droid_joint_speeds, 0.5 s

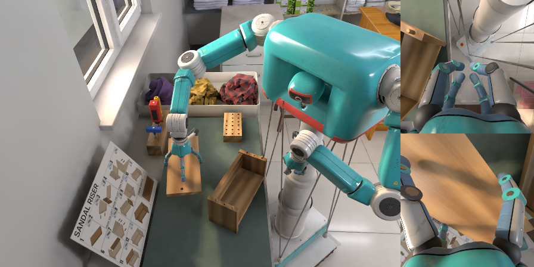R joints 59 39 -69 78 72 -78 -9, 504 -215 169, 0 0 -100, 53 85 0, 126, tips 0 -98 106, 69 0 123, 0 98 106, -69 0 123. L joints 20 25 -50 130 -128 106 -96, 204 83 192, -22 -26 -94, -97 -6 24, 17, tips 0 16 123, 16 0 123, 0 -15 123, -16 0 123. Torso joints 633. Base. Camera 870 534 1090, -38 -63 -68, -82 57 -7

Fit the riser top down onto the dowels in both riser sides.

[0.18, 0.10, 0.01, 0.34, 0.14, -0.17, -0.51, 0.00, 0.000, 0.000, 0.000, 0.000, 0.000, 0.000, 0.000, 0.000, 0.000, 0.000, 0.000, 0.000, 0.00, 0.00, 0.00, 0.00, 0.00, 0.00, 0.00, 0.86, 0.000, 0.000, 0.000, 0.000, 0.000, 0.000, 0.000, 0.000, 0.000, 0.000, 0.000, 0.000, 0.000, 0.000, 0.000, 0.000]
